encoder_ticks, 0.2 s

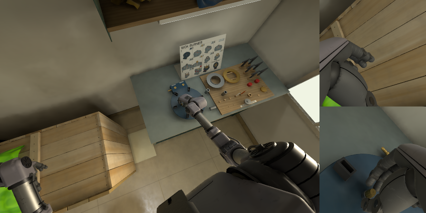R joints -8 17 88 21 -43 -8, 421 -373 62, -1 -1 -100, 100 9 -1, 20, tips 15 29 124, 22 64 125, 5 64 125, -11 40 66, -27 38 59. L joints 12 37 99 23 -105 0, 410 524 292, -54 21 -81, -84 -13 52, 96, tips 15 12 123, 26 -105 124, 5 -106 125, -16 -106 122, -40 -102 103. Torso joints 786. Base. Camera 207 -29 943, 31 -19 -93, -53 -85 0
1955,2236,3044,2288,1558,1953,20,15,29,124,22,64,125,5,64,125,-11,40,66,-27,38,59,2184,2474,3169,2314,853,2051,96,15,12,123,26,-105,124,5,-106,125,-16,-106,122,-40,-102,103,786,0,0,2048

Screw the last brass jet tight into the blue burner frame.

2002,2318,3007,2612,1461,1532,20,16,29,124,22,64,125,5,64,125,-11,40,66,-27,38,59,2184,2474,3169,2314,853,2051,96,15,12,123,26,-105,124,5,-106,125,-16,-106,122,-40,-102,103,786,0,0,2048
